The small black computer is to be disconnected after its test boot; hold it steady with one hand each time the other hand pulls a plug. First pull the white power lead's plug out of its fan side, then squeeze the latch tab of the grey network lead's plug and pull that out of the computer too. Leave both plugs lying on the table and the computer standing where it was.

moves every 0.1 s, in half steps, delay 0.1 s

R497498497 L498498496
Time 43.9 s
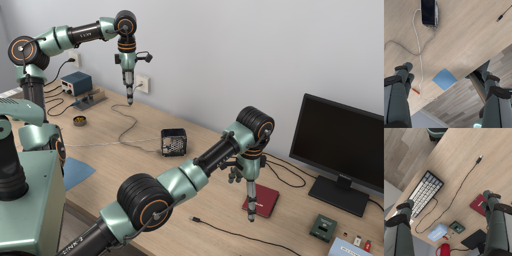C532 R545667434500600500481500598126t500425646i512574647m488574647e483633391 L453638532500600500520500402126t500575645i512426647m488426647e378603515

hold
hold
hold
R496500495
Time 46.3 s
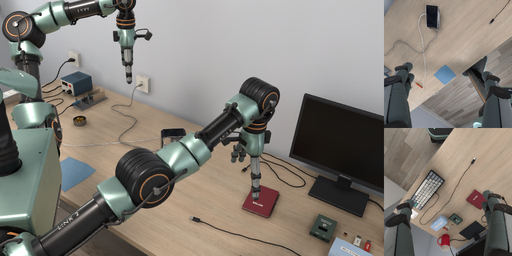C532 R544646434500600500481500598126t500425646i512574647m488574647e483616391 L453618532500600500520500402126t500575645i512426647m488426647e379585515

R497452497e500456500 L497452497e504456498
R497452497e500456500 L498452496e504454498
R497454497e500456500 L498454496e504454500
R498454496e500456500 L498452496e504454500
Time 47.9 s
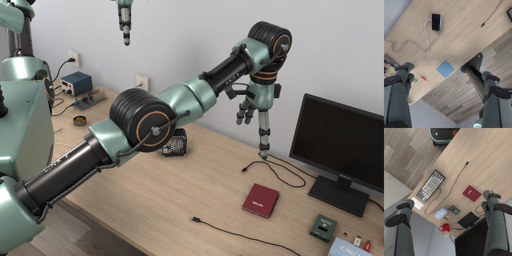C532 R545616434500600500481500598126t500425646i512574647m488574647e483582391 L453587532500600500520500402126t500575645i512426647m488426647e378552516

R496498495
hold
hold
R495500498
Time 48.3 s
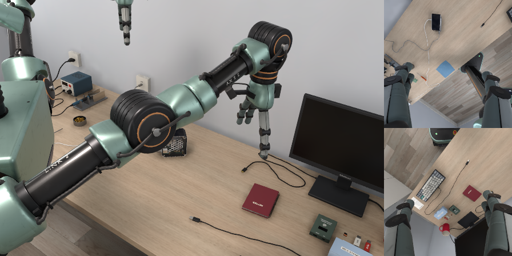C532 R545615434500600500481500598126t500425646i512574647m488574647e483582391 L453587532500600500520500402126t500575645i512426647m488426647e378552515

R492504501503498503500
R488512507507496506500
R486518512508494510500
R480524519512490514500
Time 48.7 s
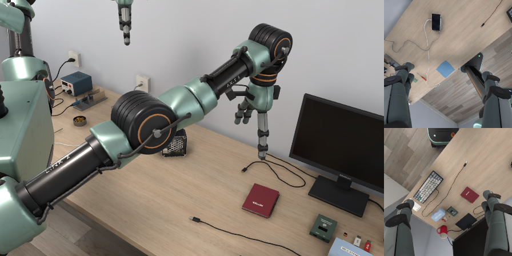C532 R544617436497600503479497598126t500425646i512574647m488574647e483583391 L453587532500600500520500402126t500575645i512426647m488426647e378552515

R476530525516488517500
R471536529519488520500
R466536533523486523500
R461536538528484525500
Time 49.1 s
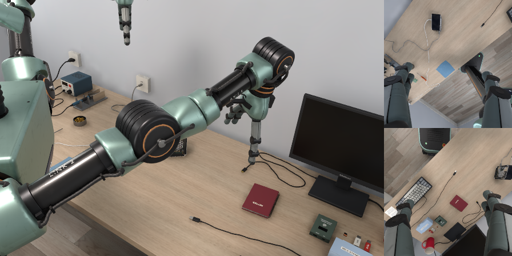C532 R538625443483597514472481594126t500425646i512574647m488574647e485588391 L453587532500600500520500402126t500575645i512426647m488426647e378552515

R457536542531484528500
R450534542533484532500
R448530541535482533500e508552499
R447524539540482533500e511558500
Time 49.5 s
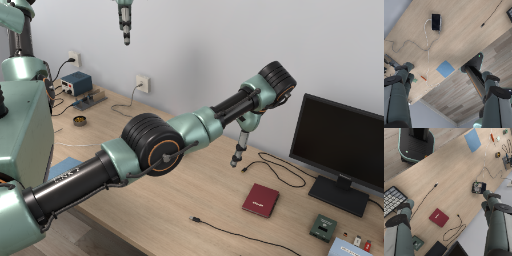C532 R529632454460585533468453582126t500425646i512574647m488574647e487595391 L453587532500600500520500402126t500575645i512426647m488426647e378552515

R446518537542484534500e509562501
R447512535546486537500
R454508530548490538500
R470514521553496534500
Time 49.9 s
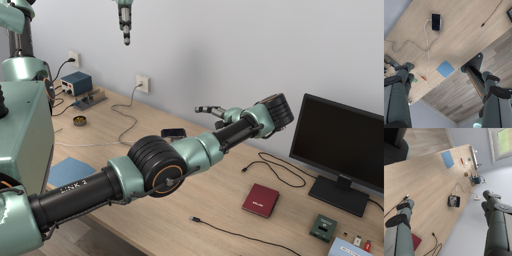C532 R518635464436558550476422558126t500425646i512574647m488574647e489608391 L453587532500600500520500402126t500575645i512426647m488426647e378552515

R493526509555504527500
R520542496548514517500
R539558484540524507500
R546570475532530500500
